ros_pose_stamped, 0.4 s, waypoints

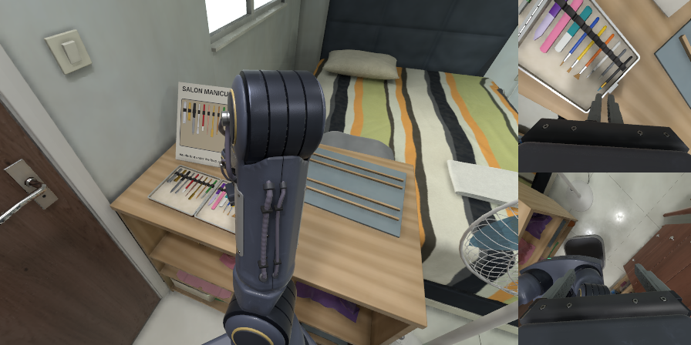R 240 -260 322, 0 0 -100, 0 -100 0, 110. L 157 499 66, 13 3 -99, 98 -15 13, 10. Base. Head 67 44. Camera 2 76 660, 28 66 -70, 92 -39 0
right_pose: {position: {x: 0.2403, y: -0.2600, z: 0.3219}, orientation: {x: 1.000, y: 0.000, z: -0.001, w: 0.000}}
right_gripper: {position: 0.1100}
left_pose: {position: {x: 0.1571, y: 0.4988, z: 0.0659}, orientation: {x: 0.756, y: 0.651, z: 0.062, w: 0.031}}
left_gripper: {position: 0.0101}
base: {forward: 0.0000, left: 0.0000, turn_left: 0.000}
head: {pan: 1.174, tilt: 0.773}

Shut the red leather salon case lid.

right_pose: {position: {x: 0.2401, y: -0.2595, z: 0.3221}, orientation: {x: 1.000, y: 0.000, z: -0.001, w: 0.000}}
left_pose: {position: {x: 0.1659, y: 0.5003, z: 0.0644}, orientation: {x: 0.573, y: 0.817, z: 0.016, w: 0.067}}
